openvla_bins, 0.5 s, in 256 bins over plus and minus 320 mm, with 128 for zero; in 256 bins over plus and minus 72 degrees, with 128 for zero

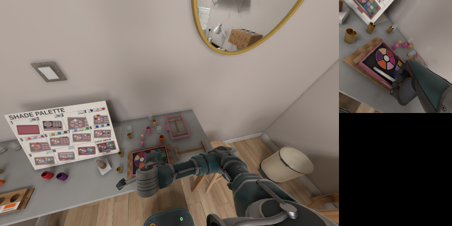R -75 272 574, 17 66 74, -23 -70 68, 0, tips 18 36 106, 19 55 108, 6 45 64, -10 42 57, -22 41 52. Base. Camera 629, 0 -69 -72

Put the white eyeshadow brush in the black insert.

128 128 129 128 128 128 0 128 127 129 128 129 128 128 128 128 128 128 128 128 128 128 128 128 128
